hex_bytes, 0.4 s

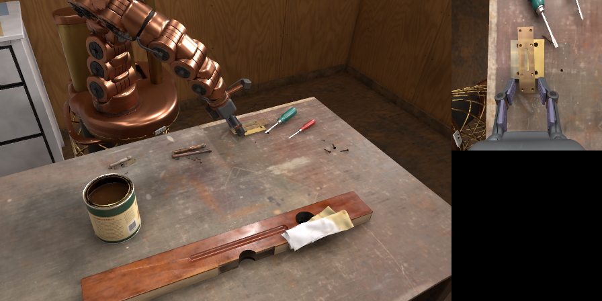R 37 676 954, 41 89 22, 47 0 -88, 43. Camera 697, 0 63 78, 100 -1 0

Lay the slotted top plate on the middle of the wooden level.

7FE7FD804800800800F6F
